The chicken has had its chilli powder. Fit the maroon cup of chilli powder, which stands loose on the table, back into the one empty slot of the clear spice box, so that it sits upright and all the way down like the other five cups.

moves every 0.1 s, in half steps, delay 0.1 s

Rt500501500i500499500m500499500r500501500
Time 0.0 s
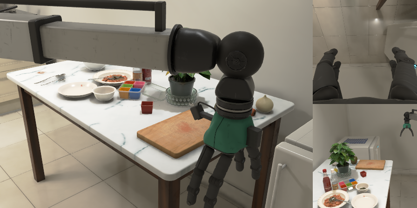C523 R530593371500600500573500569126t518426647i518574647m482574647r482426647e506532380

R503500518502502499500t500509500i500491500m500491500r500509500
R508500543503504498500t500512500i500488500m500488500r500512500
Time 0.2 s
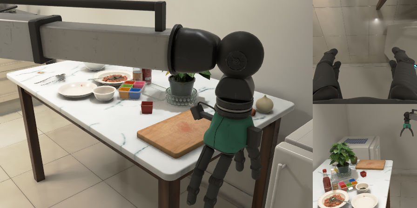C523 R530593372500600500573500568126t518427647i518573647m482573647r482427647e506532380

R512500570507506495500t500511500i500489500m500489500r500511500
R513500591508508494500t500508499i500490499m500490499r500510499
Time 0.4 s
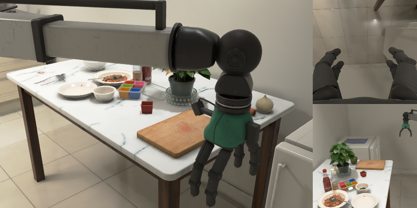C523 R531593378501600502574498567111t518436647i518564647m482564647r482436647e507532383

R512498604510510493500t500506500i500489500m500489500r500511500
R511498607511512495500t500505500i500489500m500489500r500511500
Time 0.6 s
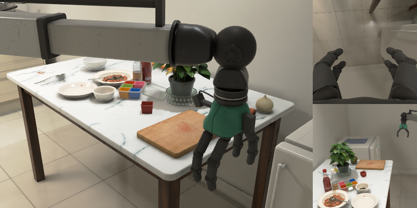C523 R533593389504600505576494564101t518441647i518558647m482558647r482442647e507532390

R507498605511512495500t500506500i500495500m500495500r500505500
R506498606511510495500t500507500i500496500m500496500r500504500
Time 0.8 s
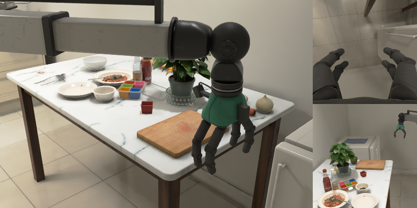C523 R534593401506599509579490560091t518444647i518551647m482551647r482449647e506532399

R501496607512510496500t500508500i500496500m500496500r500504500
R500496605513510498500t500500501i500493500m500493500r500508500
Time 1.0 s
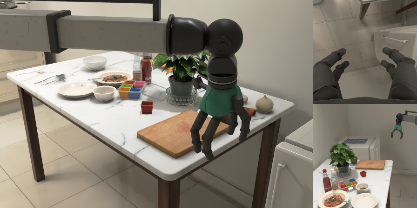C523 R534593413508599513581486557085t518449647i518550647m482550647r482450647e505532408

R497496604513510498500t500511500i500477498m500477498r500524498
R494494604513510498500t500502500i500499500m500499500r500501500
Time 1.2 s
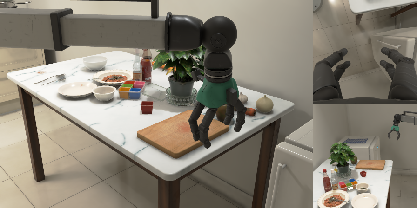C523 R534592425510598517583483552080t518450647i518546647m482546647r482455647e504532416

R490494605513510498500t500511499i500489499m500489499r500510499
R488494606513510498500t500497499i500511500m500511500r500488500
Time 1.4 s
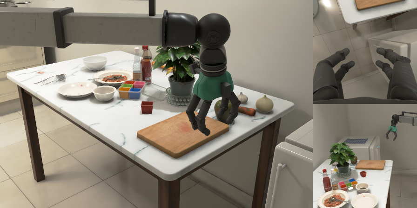C523 R534592437511597521585480548067t518455647i518538647m482538647r482462647e503532424

R486492602514512500500i500508500m500508500
R483492602514512502500t500495500
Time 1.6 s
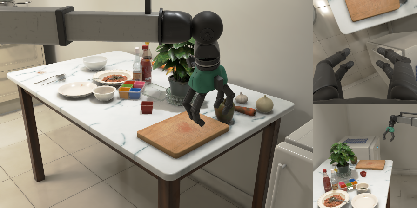C523 R532591449513596526587477543067t518457646i518540646m482540646r482460646e500532433

R482492603514510502500
R479492603514510502500
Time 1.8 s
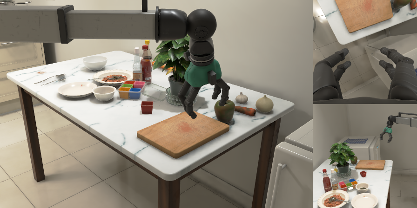C523 R530590461513595530589476538076t518453646i518546647m482546647r482454646e498532441

R475490600515510504500
R471490601515510504500
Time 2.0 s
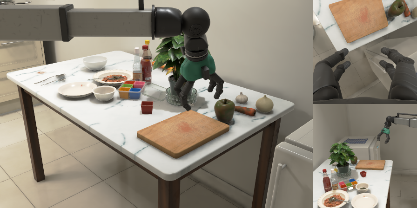C523 R528589472513593534591475533077t518453647i518547647m482547647r482453646e495532449

R469490599515510504500
R467488599515510504500
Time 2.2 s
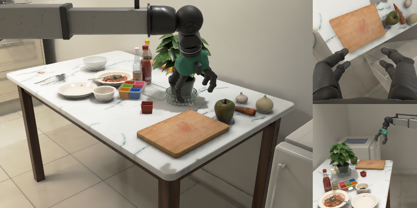C523 R524588484513591539593475528077t518453647i518547647m482547647r482453646e492532456

R464488598516510506500
R461488598516510509500
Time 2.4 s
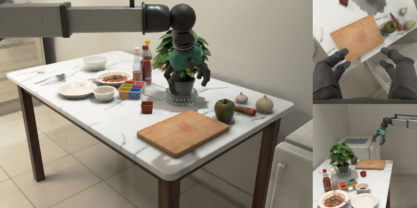C523 R521587495513589543594475523077t518453647i518547647m482547647r482453646e489532464

R460488596516510509500
R456486594516510509500
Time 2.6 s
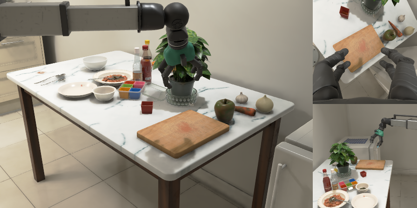C523 R517586503512588547595477519077t518453647i518547647m482547647r482453646e485532471

R452486592516508509500
R451486590515508511500
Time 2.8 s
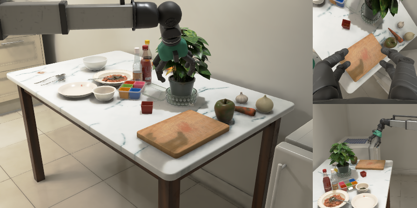C523 R512584514511585551597479514077t518453647i518547647m482547647r482453646e481532478

R451486590515510511500
R447484588515510511500
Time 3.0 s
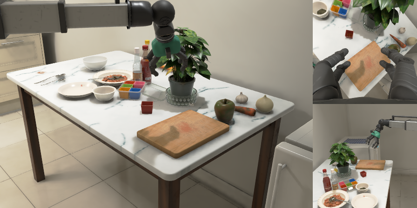C523 R505582527509582557598483508077t518453647i518547647m482547647r482453646e477532485

R441484587515508514500
R440484586516508516500
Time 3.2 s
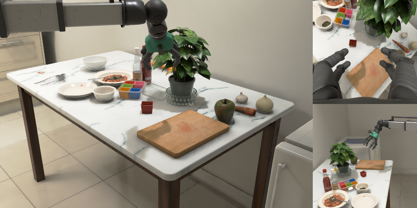C523 R499581537508579561599487504077t518453647i518547647m482547647r482453646e472532491

R446484577515508514500
R453486562511506512500
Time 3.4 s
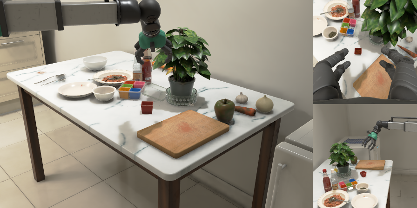C523 R493579547505576565600493500077t518453647i518547647m482547647r482453646e467532497

R463488545507504510500
R475492530505502507500
